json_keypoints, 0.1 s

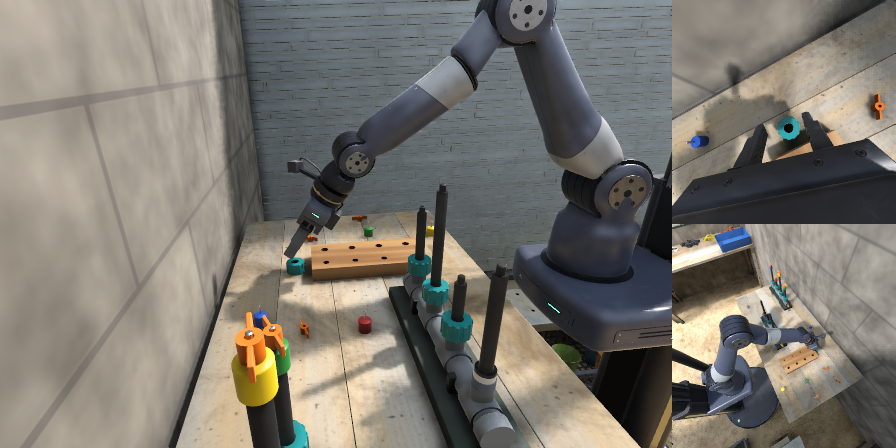R 660 -60 64, 54 -12 -83, -22 -98 0, 52. Base. Camera 628 636 401, -7 -92 -39, -99 10 -4
{"arm": {"points": [594.5, -44.8, 163.7, 667.5, -24.5, 63.9, 651.7, -94.8, 64.1]}, "base": [0.0, 0.0, 0.000]}

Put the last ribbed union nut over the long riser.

{"arm": {"points": [594.4, -44.3, 157.8, 667.4, -24.1, 58.0, 651.6, -94.4, 58.2]}}
